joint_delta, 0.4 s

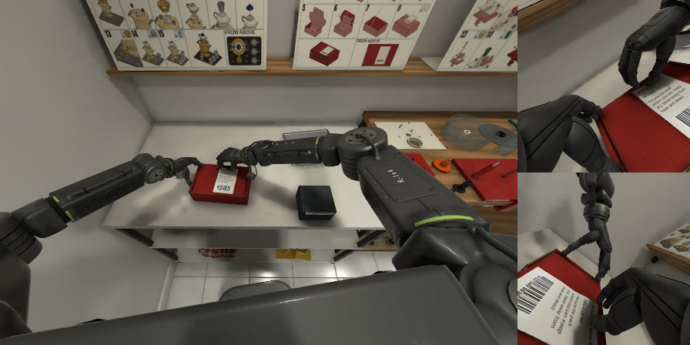R joints 73 17 -112 67 4 10 75, 577 62 870, 17 37 -91, 38 83 41, 17, tips 11 25 105, 18 54 105, 3 54 105, -11 55 103, -23 57 92. L joints 57 49 -83 89 59 -31 35, 561 176 864, -3 -24 -97, -95 31 -5, 81, tips 13 11 103, 18 -89 104, 3 -89 106, -11 -90 103, -23 -87 86. Torso joints 782. Base. Head -8 54. Camera 119 -10 1443, 58 -8 -81, -14 -99 0

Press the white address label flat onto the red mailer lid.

R403557602710439183515517t504483502i500500500m500500500r500500500l500499500 L505484488470538490473500t500500500i500500500m494492499r500500500l500499500 B500500500 E501500
